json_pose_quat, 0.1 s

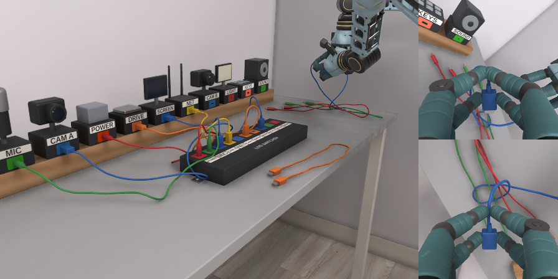R 535 -279 161, 0 -1 -100, 33 94 -1, 0, tips 19 -6 131, 19 9 131, -19 16 130, -19 -13 131. L 542 -122 188, 78 -58 -23, -30 -66 69, 0, tips 19 2 130, 19 -7 131, -19 -13 130, -19 16 130. Base. Camera 18 1126 369, 59 -74 -32, -78 -62 0
{"right": {"position": [0.535, -0.279, 0.161], "rotation": [0.001, 0.170, 0.985, -0.004], "gripper": 0.000, "thumb": [0.019, -0.006, 0.131], "index": [0.019, 0.009, 0.131], "middle": [-0.019, 0.016, 0.130], "ring": [-0.019, -0.013, 0.131]}, "left": {"position": [0.542, -0.122, 0.188], "rotation": [0.406, 0.782, 0.054, 0.470], "gripper": 0.000, "thumb": [0.019, 0.002, 0.130], "index": [0.019, -0.007, 0.131], "middle": [-0.019, -0.013, 0.130], "ring": [-0.019, 0.016, 0.130]}, "base": [0.000, 0.000, 0.000]}

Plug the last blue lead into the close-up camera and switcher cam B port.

{"right": {"position": [0.532, -0.300, 0.165], "rotation": [0.001, 0.272, 0.962, -0.008], "thumb": [0.019, 0.028, 0.105], "index": [0.019, -0.037, 0.088], "middle": [-0.019, -0.030, 0.094], "ring": [-0.019, 0.032, 0.093]}, "left": {"position": [0.562, -0.127, 0.197], "rotation": [0.296, 0.728, -0.136, 0.603], "thumb": [0.018, -0.029, 0.105], "index": [0.019, 0.038, 0.088], "middle": [-0.019, 0.031, 0.093], "ring": [-0.019, -0.029, 0.094]}}
